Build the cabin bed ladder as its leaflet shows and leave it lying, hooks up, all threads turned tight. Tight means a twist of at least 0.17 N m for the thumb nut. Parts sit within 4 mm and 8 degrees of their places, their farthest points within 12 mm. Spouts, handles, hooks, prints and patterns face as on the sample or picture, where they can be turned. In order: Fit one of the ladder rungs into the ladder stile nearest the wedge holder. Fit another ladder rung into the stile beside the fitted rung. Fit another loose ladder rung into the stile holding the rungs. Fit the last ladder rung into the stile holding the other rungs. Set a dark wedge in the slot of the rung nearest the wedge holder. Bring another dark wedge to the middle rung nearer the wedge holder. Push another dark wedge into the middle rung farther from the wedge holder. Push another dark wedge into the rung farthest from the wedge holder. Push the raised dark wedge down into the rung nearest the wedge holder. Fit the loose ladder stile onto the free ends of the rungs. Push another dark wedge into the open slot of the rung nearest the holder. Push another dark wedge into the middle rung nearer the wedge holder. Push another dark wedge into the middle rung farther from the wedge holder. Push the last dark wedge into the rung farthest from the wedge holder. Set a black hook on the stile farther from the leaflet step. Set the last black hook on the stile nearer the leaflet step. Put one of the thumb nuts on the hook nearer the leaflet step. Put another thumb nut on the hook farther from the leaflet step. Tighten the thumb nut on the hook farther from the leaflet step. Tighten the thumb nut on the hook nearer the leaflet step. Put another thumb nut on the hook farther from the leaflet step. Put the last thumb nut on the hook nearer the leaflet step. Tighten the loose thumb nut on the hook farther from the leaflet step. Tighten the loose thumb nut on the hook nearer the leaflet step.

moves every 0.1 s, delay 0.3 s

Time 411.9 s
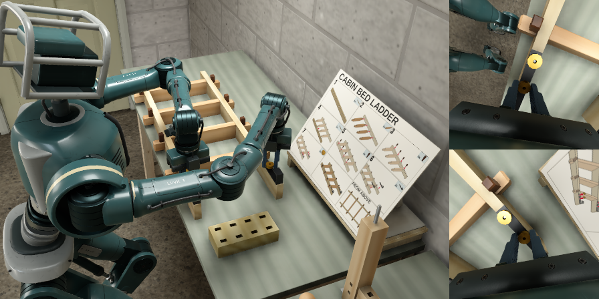C537 R534725521500600501597500477024e502679454 L474725499499600499594501534024e456673572

R498500500500554500500 L501500501500554500500
R498500500500554500500 L502500501500554500500e500499500
R498500500500553501500 L502500501500553499500
R498500501500553501500 L502500501500553499500
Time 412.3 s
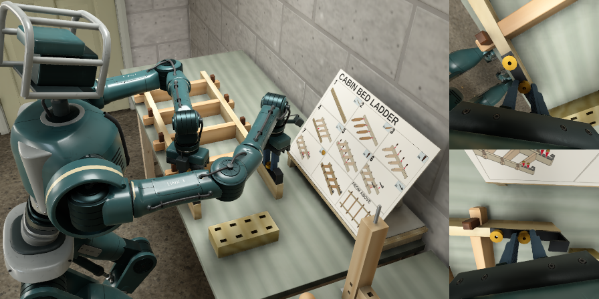C537 R534725521500600500549500413024e501680454 L474726499499600499589500454024e456675572

R498500501500553501500e500500502 L502500501500553499500
R498500501500553501500 L502500500500553499500
R498500501500553500500 L502500500500553500500e500500501
R498500501500554500500 L502500500500554500500
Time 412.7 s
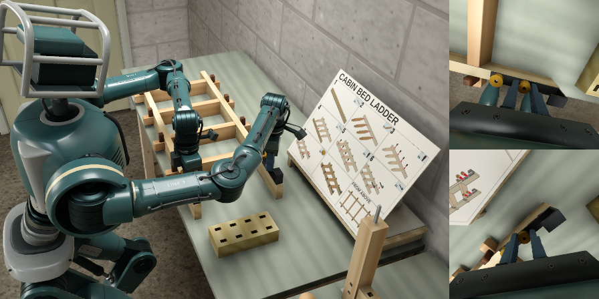C537 R534725521500600500470500405024e501681454 L473726499499600499527499404024e456675572

R498500501500554500500 L502500500500554499500
R498500501501549500500 L502500500499549499500
R499500502501531500500 L501500500500531500500
hold
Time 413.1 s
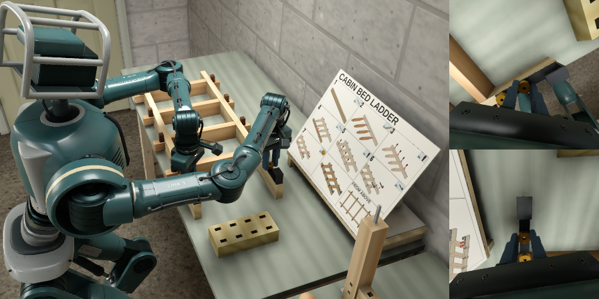C537 R534725520500600500410500457024e501682454 L474726499499600499448499414024e456676572

L501500500
R499500501
hold
R499500501500500500510 L501500500500500500510
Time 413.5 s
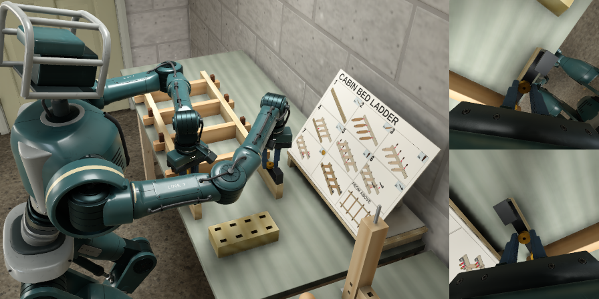C537 R534725521500600500400500493024e501683455 L474726499499600499420499439024e456677572

R499500501500499500508 L501500500500500500508
R499500501500495500500 L501500500500496499500
R500500500500476500500 L500500500500482500500e500497501
R500500500500456500500 L500500500500467500500
R500500500500448500500e501495497 L500500500500461500500
R500500500500447500500 L500500500500459500500
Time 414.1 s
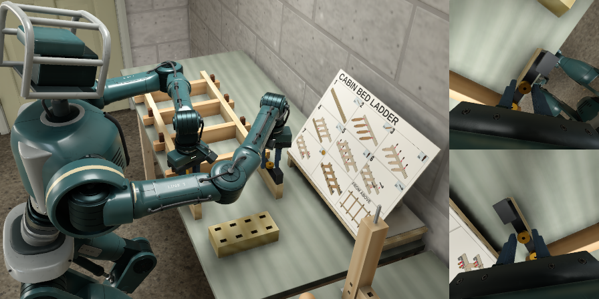C537 R534725521500600500400500490032e501683455 L474726499500600499422499438032e456677572

R500499500500447500500 L500500500500460500500
R500500500500446501500 L500500500500460500500
R500500500500446500500 L500500500500460500500e499496502
R500500500500446500500e501495500 L500500500500459500500
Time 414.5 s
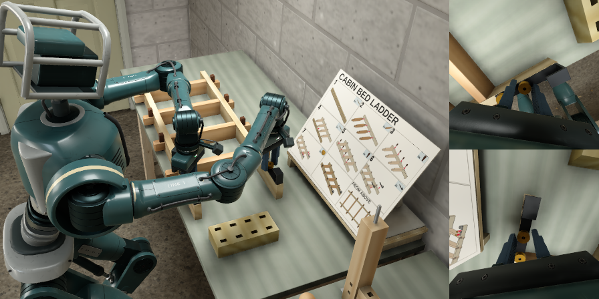C537 R534725521500600500432500426032e501682454 L474726499500600499466499406032e456676572

R501500500500447500500 L500499500500459500500
R501499500500447500500 L500500500500460500500
R500500499499447500500 L500501500500460500500
R500500500500446500500 L499500500500460500500
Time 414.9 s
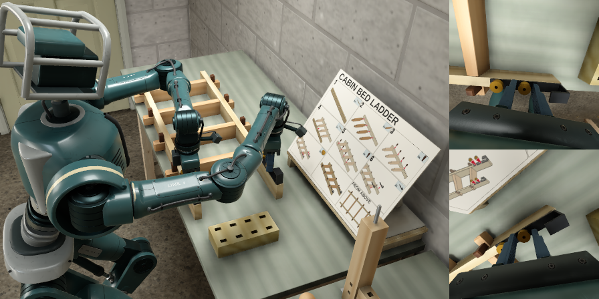C537 R534725521500600500508500400032e501681454 L474726499500600499527499404032e456675572

R500500500500446500500e501495500 L499500500500460500500
R500500500500447500500 L500500500500460500500
R500500500500447500500 L500500500500459500500
R500500500500446500500 L500500500500459500500e500497500
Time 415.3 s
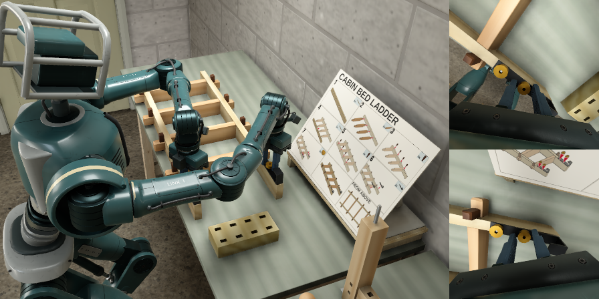C537 R534725521500600500579500438032e501680454 L474726499500600499578499438032e456675572

R500500500500446500500 L500500500500460501500
R500500500500446500500 L500500500500460501500
R500500500500446500500 L500500500500460500500
R500500500500447500500 L500499500500460500500e500495499
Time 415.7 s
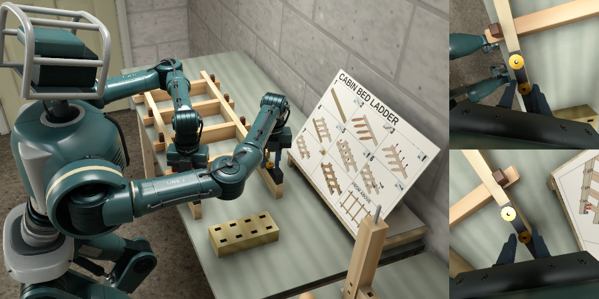C537 R534725521500600500599500515032e502679454 L474726499500600499600500495032e456674572

R500500500500447500500e500497498 L500499500500460500500
R500500500500446500500 L501500500500459500500
R500499500500447500500 L500500500500460500500
R500500500500447500500 L500500500500460500500
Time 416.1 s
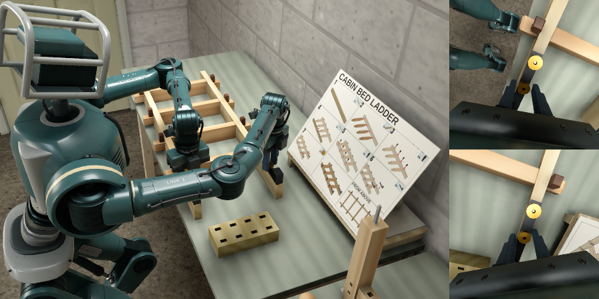C537 R534725521500600500556500583032e502679454 L474726499499600499585501553032e456673572

R500500500500447500500e500496498 L500500500500460500500
R500500500500450500468 L500500500500463500468
R500500500500469500500 L500500500500477500500
R500501500500494500500 L500501500500496500500
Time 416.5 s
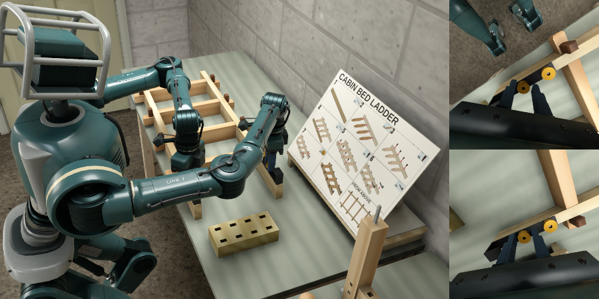C537 R534725521500600500468500595032e502677454 L474725499500600499530501595032e456672572

R500501500500522500500 L500501500500522500500
R500501500500544500500 L500501500500544500500
R500501500500552500500 L500501500500552500500e500500500
R500501500500554500500e500499499 L500501500500554500500
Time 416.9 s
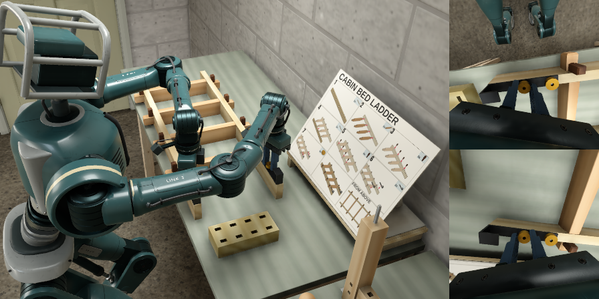C537 R534725521500600500437500578024e502677454 L474725499500600499505501600024e456672572

R500501500500553500500 L500501500500553500500
R500501500500554500500 L500501500500553500500
R500501500500554500500 L500501500500553500500
R500501499500554500500 L500501500500553500500
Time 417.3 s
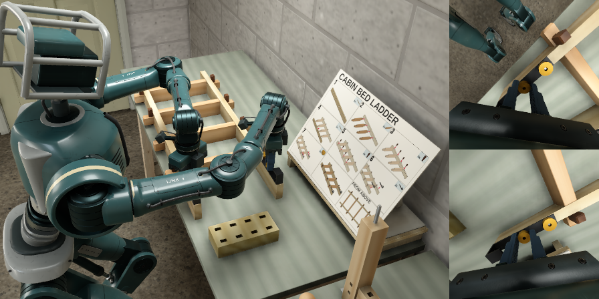C537 R534725521500600500506500600024e502677454 L474725499500600499570501571024e456673572

R500501499500553500500e501500500 L501501500500553500500
R500501499500554500500 L501501500500553500500e500501500
R499501499500554500500 L501501500500553500500
R499501499500553500500 L501501500500553500500
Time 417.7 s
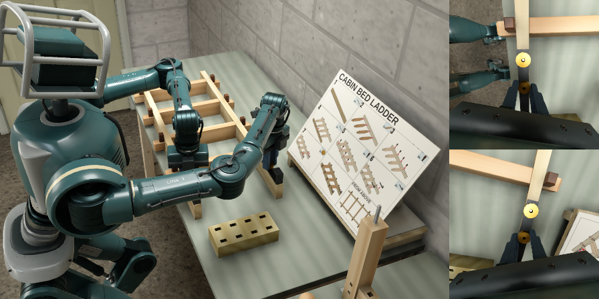C537 R534725521500600500577500564024e502679454 L474725499500600499600500498024e456674572

R499501499500553500500 L501501500500553500500
R499501499500554501500 L501501501500553500500
R499501499500554501500e500501500 L501501500500553500500e500500502
R499501499500554501500 L501501500500553500500
